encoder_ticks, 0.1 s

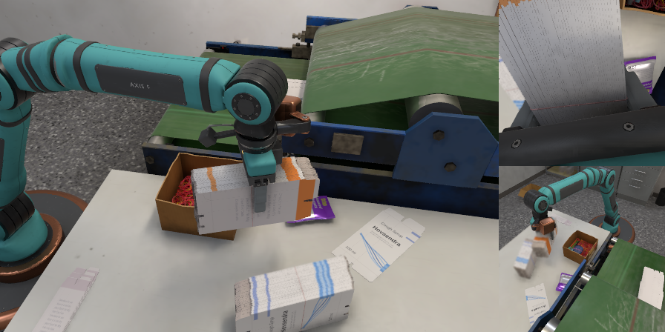R joints 5 24 63 0 93 -32, 889 -71 160, 0 1 -100, -46 89 1, 65. Camera 1045 -628 732, -22 72 -66, 96 28 -1
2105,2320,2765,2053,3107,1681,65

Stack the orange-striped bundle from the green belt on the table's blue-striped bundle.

2138,2410,2624,2049,3154,1617,57
